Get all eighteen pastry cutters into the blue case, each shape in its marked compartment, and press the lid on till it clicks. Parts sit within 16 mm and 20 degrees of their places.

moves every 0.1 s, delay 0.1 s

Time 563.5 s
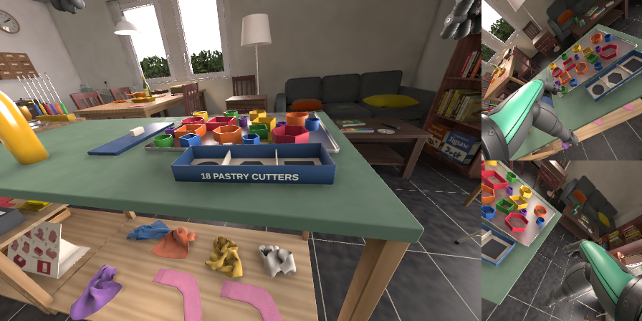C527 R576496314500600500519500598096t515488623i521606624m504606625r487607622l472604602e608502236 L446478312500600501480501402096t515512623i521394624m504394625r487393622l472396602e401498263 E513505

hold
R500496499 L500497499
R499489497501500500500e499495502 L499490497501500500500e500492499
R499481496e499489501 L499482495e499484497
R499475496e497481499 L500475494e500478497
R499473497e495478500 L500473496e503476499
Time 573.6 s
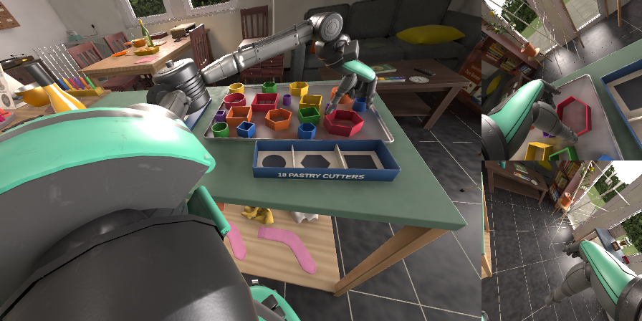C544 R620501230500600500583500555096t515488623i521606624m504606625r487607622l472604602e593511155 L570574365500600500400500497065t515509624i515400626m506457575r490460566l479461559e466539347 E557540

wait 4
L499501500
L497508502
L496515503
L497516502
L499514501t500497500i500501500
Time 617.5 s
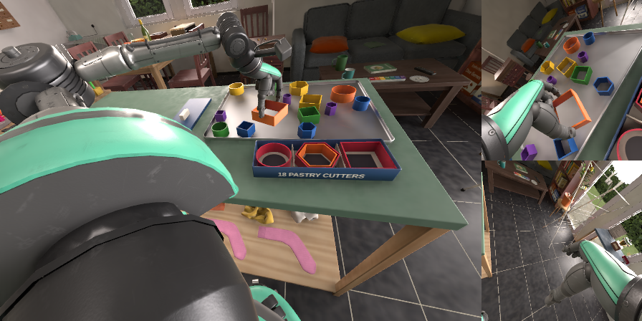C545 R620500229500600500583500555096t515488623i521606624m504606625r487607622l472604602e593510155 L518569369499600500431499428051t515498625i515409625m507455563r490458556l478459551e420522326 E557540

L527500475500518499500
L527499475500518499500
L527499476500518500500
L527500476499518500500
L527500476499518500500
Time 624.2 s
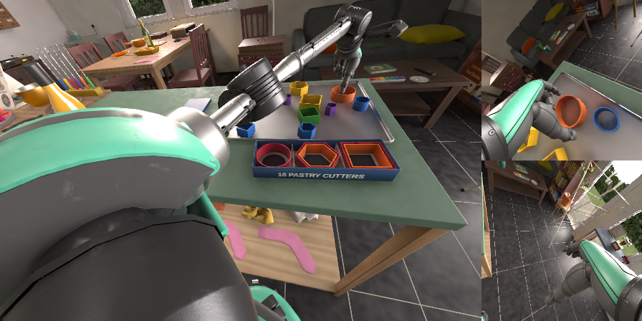C545 R620500230500600500583500555096t515488623i521606624m504606625r487607622l472604602e593511155 L585577409500600499445499417058t515503624i515403625m507456574r490460566l479461560e506543338 E557540

L500500500
hold
hold
hold
L501501502
L501503504
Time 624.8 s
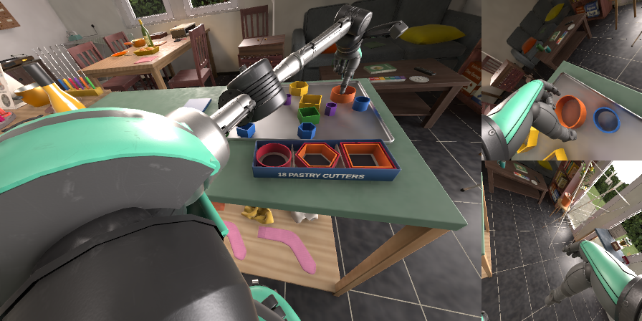C545 R620501230500600500583500555096t515488623i521606624m504606625r487607622l472604602e593511155 L585577409500600500445500417058t515503624i515403625m507456574r490460566l479461560e506543338 E557540

L501507503
L500510500t500497500i500503500
L499510500t500495500i500505500
L499507500t500495500
L500504500t500495500i500504500
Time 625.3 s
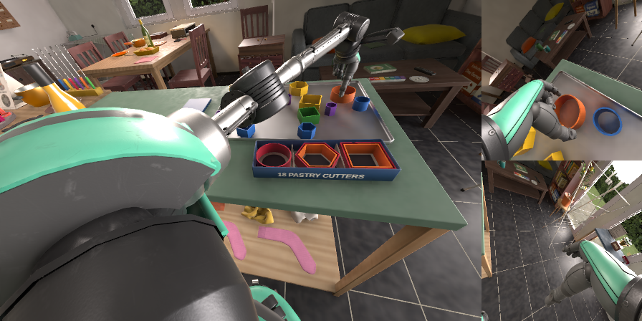C545 R620501230500600500583500555096t515488623i521606624m504606625r487607622l472604602e593511155 L585581410500600500445500417053t515500624i515407625m507456574r490460566l479461560e506544337 E557540

Lt500496501i500504501l500500499
Lt500492501i501509501m500500497r500500497l501500497
Lt500492501
Lt500492500m500500497r500500497
L500495500m500500497r500500497l501500497
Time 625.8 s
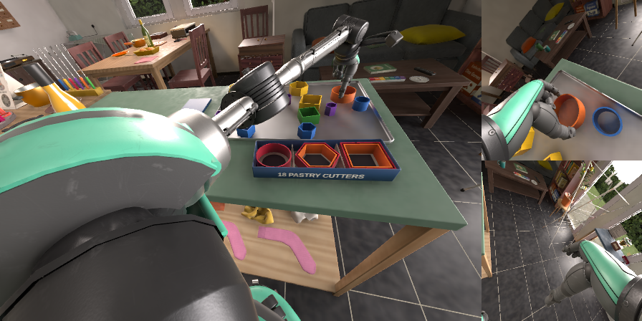C545 R620501230500600500583500555096t515488623i521606624m504606625r487607622l472604602e593511155 L585582411500600500445500417050t515498625i515409626m507456571r490460563l479461557e507544337 E557540

L500489499m500500497r500500497
L499478498m500500497
L495470496m500500497r500500497l500500498
L487473488500503500500
L478484479500505500500t501492500m500500497r500499497l500499498
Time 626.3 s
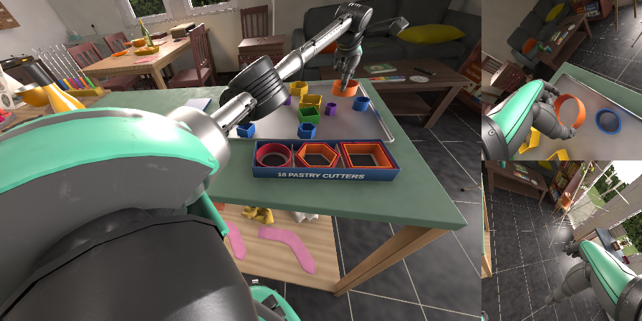C545 R620501230500600500583500555096t515488623i521606624m504606625r487607622l472604602e593510155 L584572409500600500444500417050t515497624i515409626m507456567r491460559l479461554e502542340 E557540

L472492474500508500500e450515519
L470495470499513500500m500500497l500499499
L469499468499517500500
L469499468499518500500m500499498r499499499l500499499
L469500469498518500500
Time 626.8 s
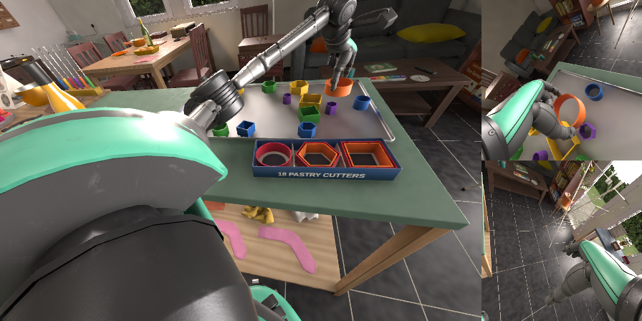C545 R620500229500600500583500555096t515488623i521606624m504606625r487607622l472604602e593510155 L569568394500600501428501431049t516497624i515409626m507456563r491460557l479460552e476549346 E557540

L470500469498518500500
L470500469499519500500
L470499470499519500500t500492501r500498499l500499499
L470499470499518500500e458486494
L469500469498518500500
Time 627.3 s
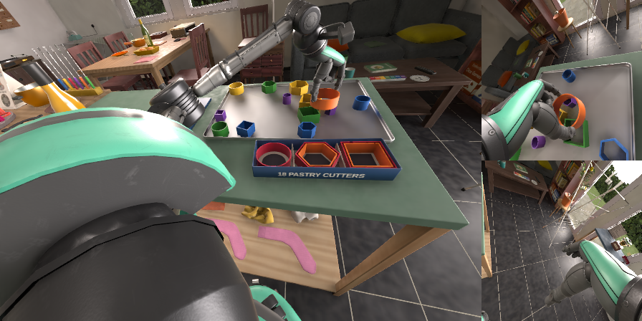C545 R620500229500600500583500555096t515488623i521606624m504606625r487607622l472604602e593510155 L554568377500600501409500458050t515497624i515409626m507455562r490458556l478459551e453546345 E557540

L469500469498519500500
L470499470499519499500
L470499470499518499500
L470499470499518500500
L470499469499518500500
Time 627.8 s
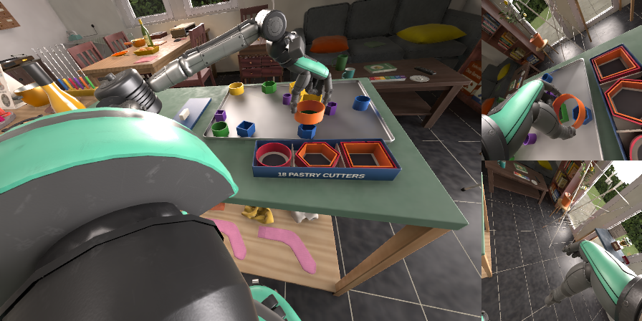C545 R620500229500600500583500555096t515488623i521606624m504606625r487607622l472604602e593510155 L538568361500600501400500490050t515497625i515409626m507455562r490457556l478458551e433534338 E557540

L470499469499518500500
L470499469499518500500
L469500469499519500500
L469501469499517499500
L471502471499512499500e477490474
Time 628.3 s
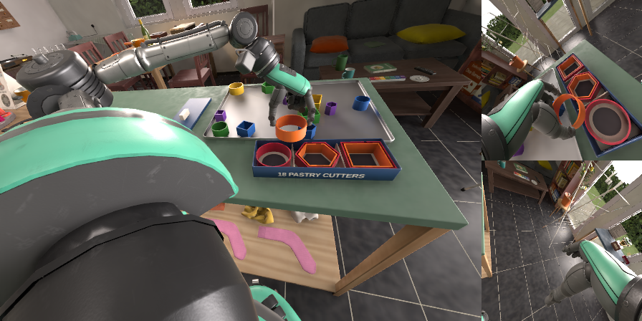C545 R620500229500600500583500555096t515488623i521606624m504606625r487607622l472604602e593510155 L522569344500600501403499524050t515497625i515409626m507455562r490457556l478458551e419523325 E557540

L477503476499507500500
L485504484
L492504492
L497502497
hold
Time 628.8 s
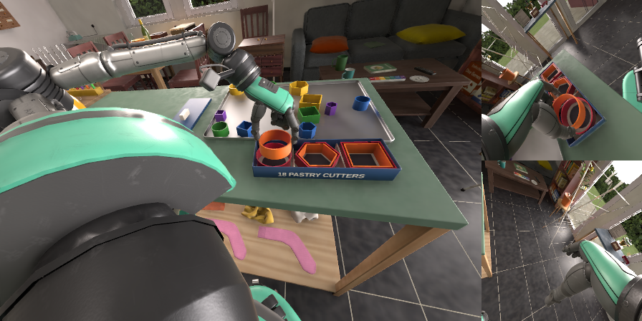C545 R620500229500600500583500555096t515488623i521606624m504606625r487607622l472604602e593510155 L513571335500600500405500532050t515497625i515409626m507455562r490457556l478458551e413520318 E557540

L499500500
hold
hold
hold
hold
L499502499
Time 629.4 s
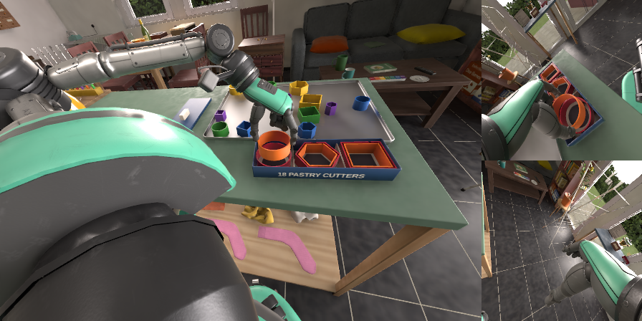C545 R620500229500600500583500555096t515488623i521606624m504606625r487607622l472604602e593510155 L513571335500600500405500532050t515497625i515409626m507455562r490457556l478458551e413520317 E557540

L498504498t501492500i499507500
L498506499
L499509500
L500511500
L500511500t501495501i501506501
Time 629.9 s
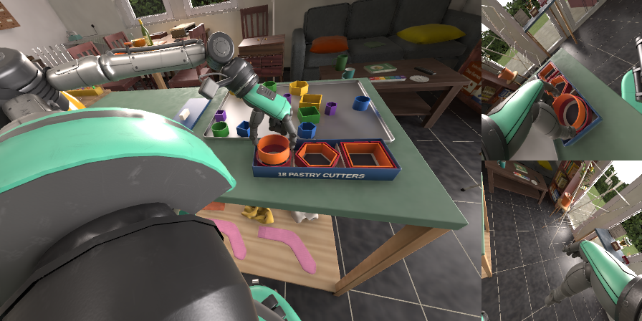C545 R620500229500600500583500555096t515488623i521606624m504606625r487607622l472604602e593510155 L512575334500600500405500532050t516497624i514409625m507455562r490457556l478458551e413520317 E557540

L500509500t500498500i500502500
L500506500t500501500i500499500
L500503500
Lt500502500i500498500
Lt500502500i500498500
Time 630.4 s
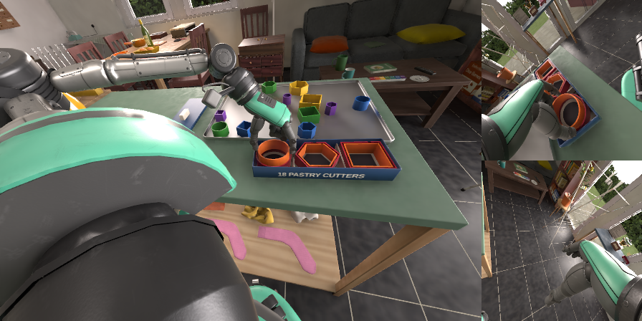C545 R620500229500600500583500555096t515488623i521606624m504606625r487607622l472604602e593510155 L512578334500600500405500532053t516499624i514407625m507455562r490457556l478458551e413520317 E557540

Lt500503500i500497500
Li500498500m500501503r500501502l500501501
Lt499502500m500502507r500503503l501503503
L500497500i501500500m500501508r500502506l500501504
L500492500m500501507r500501504l500501503
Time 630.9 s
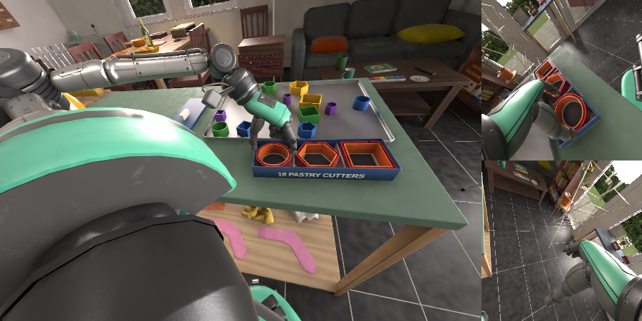C545 R620500229500600500583500555096t515488623i521606624m504606625r487607622l472604602e593510155 L512578334500600500405500532057t516502624i514404625m507457568r490460559l478460553e413520317 E557540

L504487506500499500500m500500505r500500503l500500506
L511484517500496500500r500499504
L516487525500491500500t500495500i500505500m500499502r500500505l501501504
L518492528500486500500
L517497527500483500500
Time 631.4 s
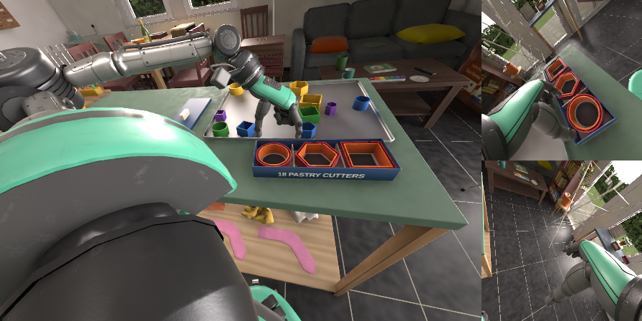C545 R620500229500600500583500555096t515488623i521606624m504606625r487607622l472604602e593510155 L518571344500600500402500520051t515499625i515408625m507456574r490459566l479461559e417522323 E557540

L516499525500482500500t499496500i500505500r500500499
L515499523500481500500t499499500i500501500r500501500
L515500524501481500500r500501500
L515500524501482500500t500501500i500498500r500500501
L515500524500482500500
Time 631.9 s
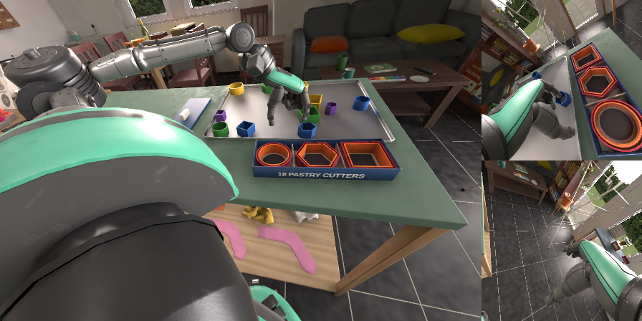C545 R620500229500600500583500555096t515488623i521606624m504606625r487607622l472604602e593510155 L526571357500600500401500487048t515497624i515410625m507456574r490460566l479461559e423524329 E557540

L515500524500481500500
L515500524501481500500
L515500523501482500500
L515500523501482500500
L515500524500481500500
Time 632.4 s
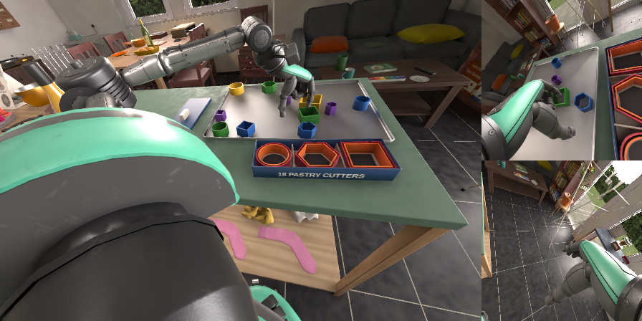C545 R620500229500600500583500555096t515488623i521606624m504606625r487607622l472604602e593510155 L534571370500600500411500454049t515497624i515410625m507456574r490460566l479461559e432532337 E557540

L515501524500481501500
L515501523501482501500
L516500523501482501500
L516500523501482500500
L516500523501482500500
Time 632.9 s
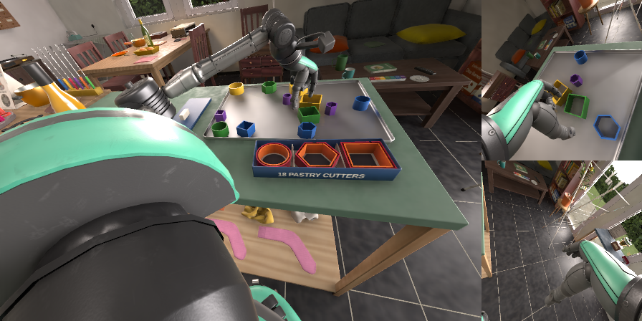C545 R620500229500600500583500555096t515488623i521606624m504606625r487607622l472604602e593510155 L543571383500600500432500427049t515497624i515410625m507456574r490460566l479461559e447546343 E557540

L515501523501482501500
L516502524500482501500
L517505525500484501500
L518509526501488501500
L515511522501493500500
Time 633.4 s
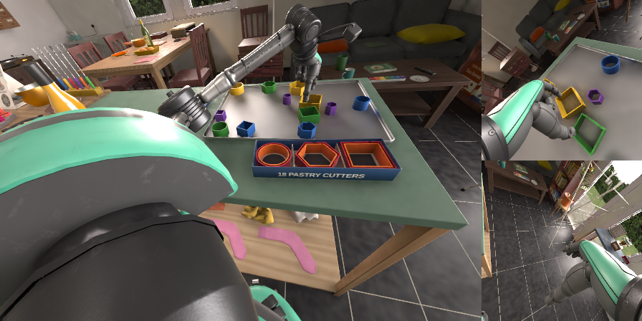C545 R620500229500600500583500555096t515488623i521606624m504606625r487607622l472604602e593510155 L551573396500600499457499410049t515497624i515410625m507456574r490460566l479461559e466553346 E557540

L508511513501497500500
L503507505
L500503501
L500501500
hold
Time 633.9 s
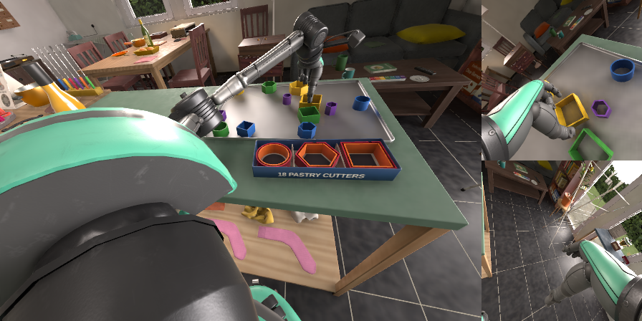C545 R620500229500600500583500555096t515488623i521606624m504606625r487607622l472604602e593510155 L553577400500600500459500409049t515497624i515410625m507456574r490460566l479461559e469555346 E557540

hold
L500500500
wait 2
L500506501
L500512501t500498500i500503500
L500512501t500496500i500505500
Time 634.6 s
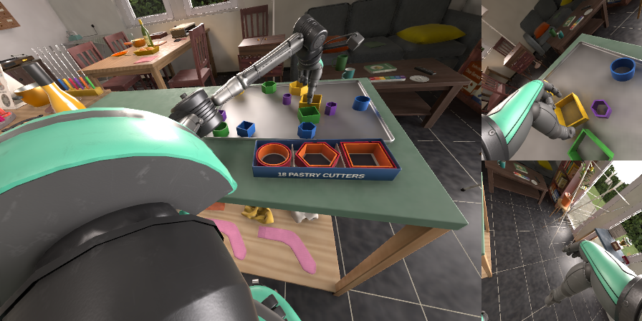C545 R620500229500600500583500555096t515488623i521606624m504606625r487607622l472604602e593510155 L554579401500600500459500409049t515497624i515410625m507456574r490460566l479461559e469555345 E557540

L500507501t500496500i500505500
L500503500t500496500i500505500
Lt500501500i500501500
Lt500496500i500505500r500500499
Lt501491500i501509500m500500497r500500497l500500498
Ll501500497
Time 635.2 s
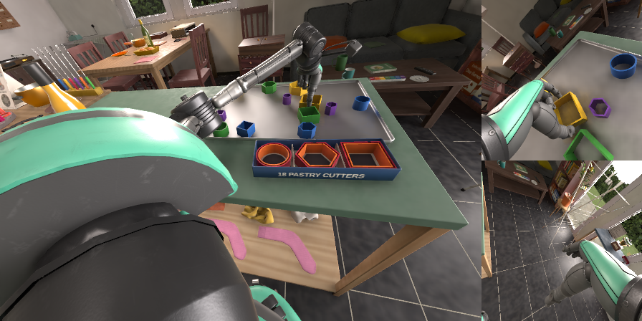C545 R620500229500600500583500555096t515488623i521606624m504606625r487607622l472604602e593510155 L554581401500600500459500409043t515494624i515415625m507456573r490460565l479461559e469556345 E557540

L500495500t501490500i501509500m500500497r500500497
L500488500t500490500m500500497r500500497l501499497
L500477497500501500500m500500497r500500497
L501469492500502500500m500500497r500500497l500500498
L503473477500506500500m500500497r500500497l500500498
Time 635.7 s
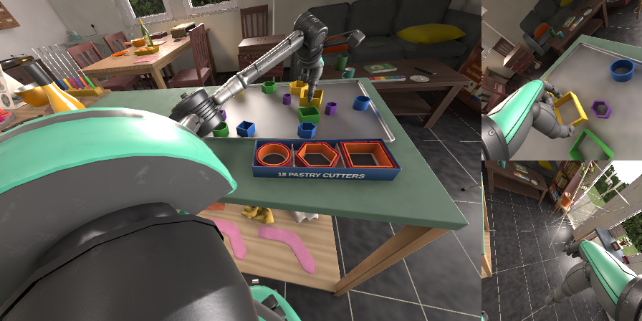C545 R620500229500600500583500555096t515488623i521606624m504606625r487607622l472604602e593510155 L554573399500600500458500409042t515493624i515416625m507456568r490460561l479460555e470554346 E557540

L505483464500512500500
L505493462500516500500m500500497r500499497l500499498
L505497466500518500500e486497500
L504499469499518500500t501491500m500500497l500499498
L504499469499519500500m500499498r499499499
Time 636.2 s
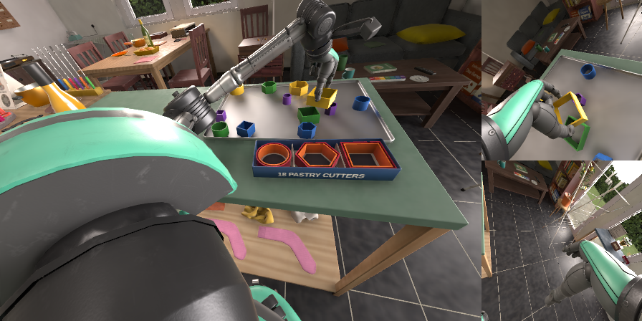C545 R620500229500600500583500555096t515488623i521606624m504606625r487607622l472604602e593510155 L557568381500600501435500424042t515493624i515416625m507456564r491459557l479460552e464553346 E557540

L504500469499519500500
L504499469500518499500
L504499469500518499500r500499499l500499499
L504500469499519500500
L505499469499519500500
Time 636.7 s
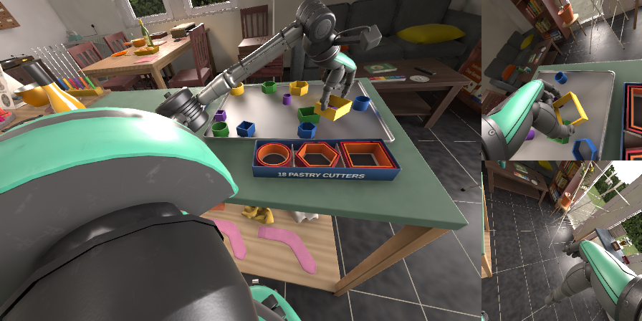C545 R620500229500600500583500555096t515488623i521606624m504606625r487607622l472604602e593510155 L559568364500600501413500451043t515493624i515416625m507455563r490458556l478459551e461553345 E557540

L505499469499518500500
L504500469499518500500
L504500469500518500500
L504499469500519499500
L505499469499519499500
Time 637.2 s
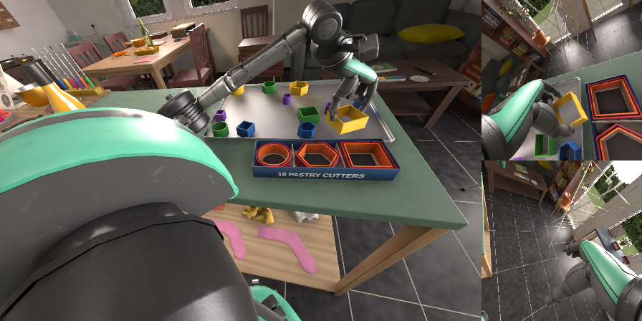C545 R620500229500600500583500555096t515488623i521606624m504606625r487607622l472604602e593510155 L562568348500600501401500483043t515493624i515416625m507455563r490458556l478458550e461555345 E557540

L505500469499518500500
L504501468500518500500
L504501467500515500500
L504502469499511500500
L503504477499507500500
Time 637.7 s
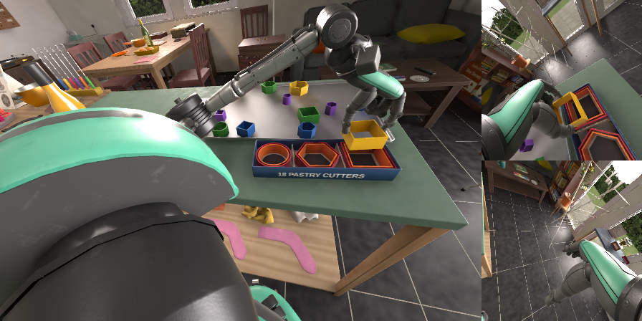C545 R620500229500600500583500555096t515488623i521606624m504606625r487607622l472604602e593510155 L564569331500600500401500512043t515493624i515416625m507455563r490458556l478458550e466558345 E557540

L502505486
L501503493
hold
L500500500
L500500500
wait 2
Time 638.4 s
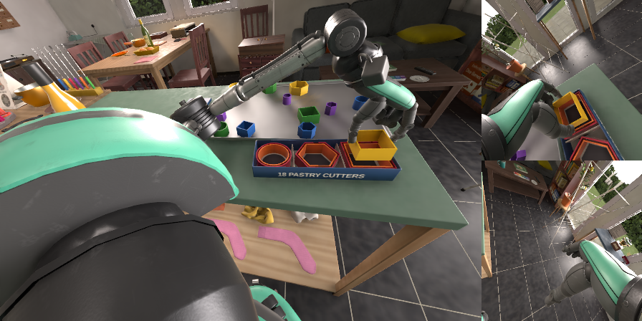C545 R620500229500600500583500555096t515488623i521606624m504606625r487607622l472604602e593510155 L565571327500600500401500515043t515493624i515416625m507455563r490458556l478458550e467559344 E557540

hold
L501502499
L502504499
L501507499
L500509500e496499500
L500510500
L500510500t501493500i500507500r500499500
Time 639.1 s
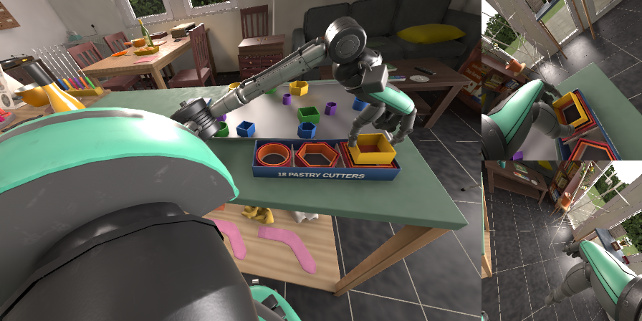C545 R620500229500600500583500555096t515488623i521606624m504606625r487607622l472604602e593510155 L565574327500600500401500515043t515493624i515416625m507455563r490458556l478458550e466559344 E557540

L500509500t500498500i500502500
L500506500t500501500i500499500r500501500
L500503500t500501500i500499500r500501500
Lt500502500i500498500
Lt500502500i500498500
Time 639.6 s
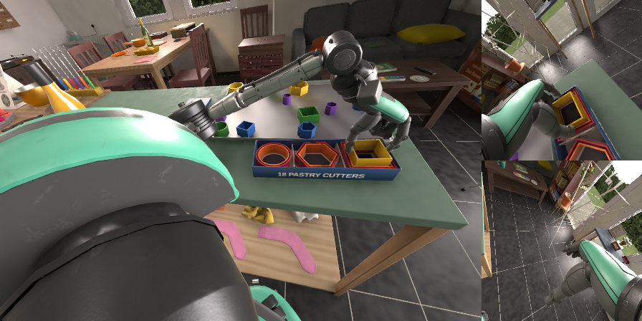C545 R620500229500600500583500555096t515488623i521606624m504606625r487607622l472604602e593510155 L566578327500600500401500515045t515495624i515414625m507455563r490458556l478458550e465560344 E557540

Lt500502500i500498500
Li500497500m500501503r500501502l500501501
Lm500501506r500501506l500501503
L500497499l501502506
L499493499m500500506l501501504
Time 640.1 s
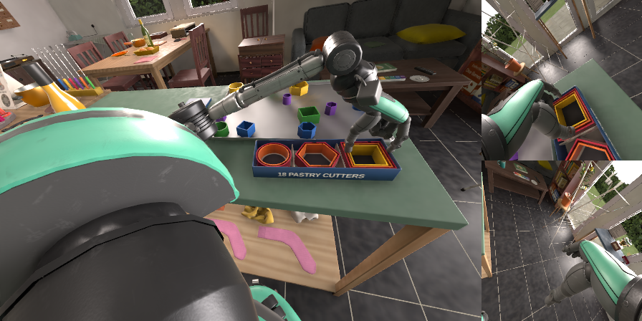C545 R620500229500600500583500555096t515488623i521606624m504606625r487607622l472604602e593510155 L566578327500600500401500515048t515496624i515410625m507456567r490459560l478459552e465560344 E557540

L497488505m500500506r500500502
L494485516500499500500r500500502l500500502
L490486529500498500500t500496500i500505500r500501504l500501504
L486491540500497500500
L484495546500496500500t500496500
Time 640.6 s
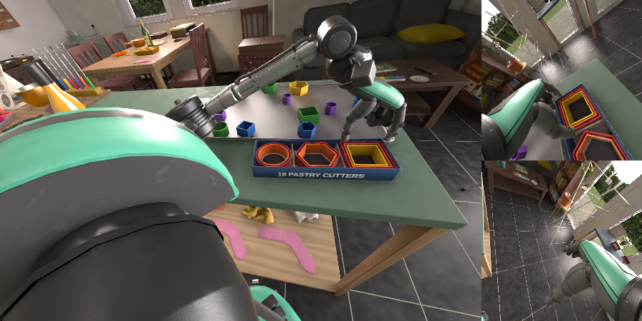C545 R620500229500600500583500555096t515488623i521606624m504606625r487607622l472604602e593510155 L562571335500600500401500513046t515495624i515412625m507456574r490460565l479461558e461556345 E557540

L483498548500495500500i500502500
L483500548500495500500t500493500i500507500m500500498r500499498l500499499
L483501549501495500500t500499500i500501500m499500500r500499500l500499500
L483502548500495500500t500495500i500505500m500500499r500500499l500500499
L483503547500495500500t500502500i500496500m500500501r500500501l501500501
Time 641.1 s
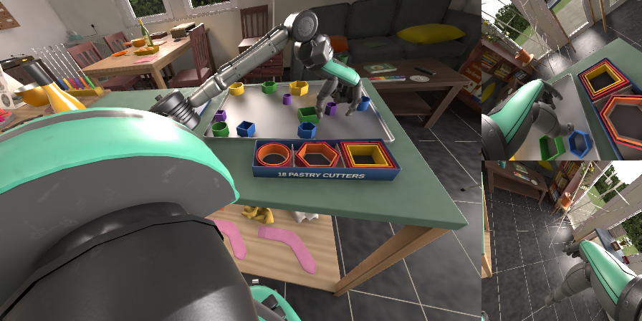C545 R620500229500600500583500555096t515488623i521606624m504606625r487607622l472604602e593510155 L553571361500600500400500504037t515489625i515418625m506456573r490459565l478461559e454553344 E557540

L484506543501496500500i500497500m500500501
L487510536501497500500e497496500
L491511524
L496509512
L498508504
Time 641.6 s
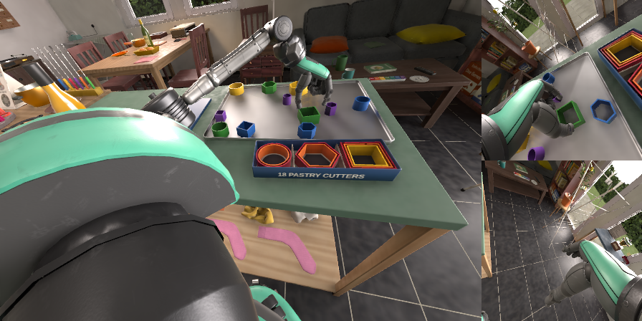C545 R620500230500600500583500555096t515488623i521606624m504606625r487607622l472604602e593510155 L547575379501600500400501499040t515491625i515415625m506456574r490460566l479461560e453552344 E557540

hold
L500501501
hold
hold
hold
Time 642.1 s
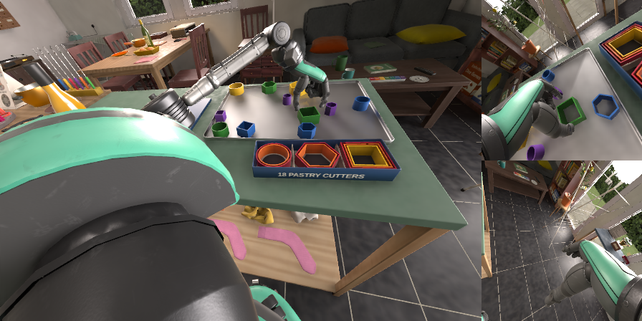C545 R620500229500600500583500555096t515488623i521606624m504606625r487607622l472604602e593510155 L547577380500600500400500499040t515491625i515415625m506456574r490460566l479461560e452552344 E557540

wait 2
L500506500
L500512500t500497500i500503500
L500512500t500495500i500505500
L500508500
L500504499t500496500i500505500
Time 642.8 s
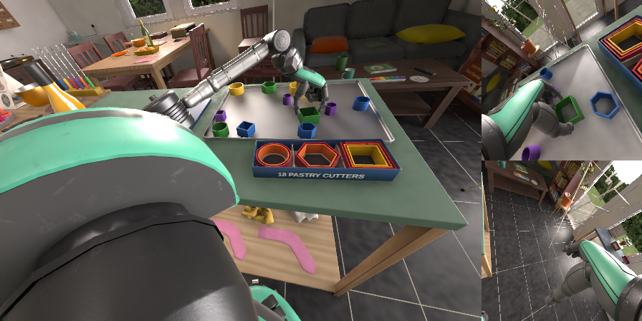C545 R620500230500600500583500555096t515488623i521606624m504606625r487607622l472604602e593510155 L547581380500600500400500499035t515488625i515419625m506456574r490460566l479461560e452553344 E557540

Lt500499500i500502500
Lt500495500i500506500m500500498r500500499l500500499
Lt501492499i501508499m500500497r500500497l500500497
Lm500500497
L499496501t501491499i501509499m500500497r500500497
L500489500m500500497r500500497l501500498
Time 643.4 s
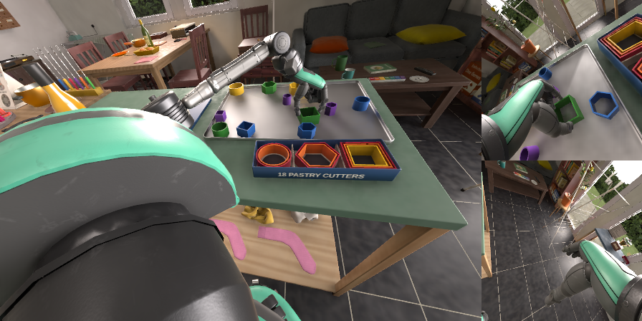C545 R620500230500600500583500555096t515488623i521606624m504606625r487607622l472604602e593510155 L547582380500600500400500499033t515487624i515421625m506456571r490460563l479461557e452553344 E557540

L501477498m500500497l501499498
L503469493m500500497r500500497l501499498
L508473477500501501500m500500497r500500497l500500498
L514482460500503501500
L517491451500505500500m500500497r499499497l500500498
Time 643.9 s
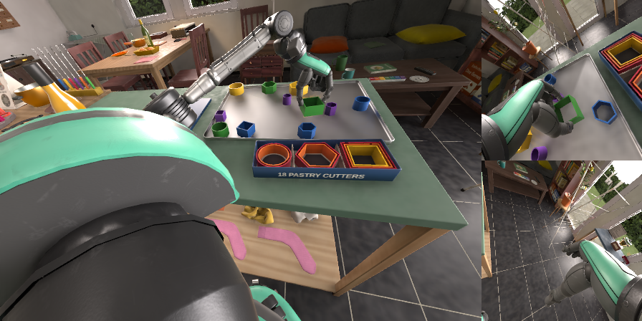C545 R620500230500600500583500555096t515488623i521606624m504606625r487607622l472604602e593510155 L549570373500600500400500500033t515487624i515421625m506456567r491460559l479460554e455552345 E557540

L517496449500505500500
L517499449499505500500
L517499449499505500500m500499498r500499499l500499499
L517500449500506500500
L517500450500506500500e517506501
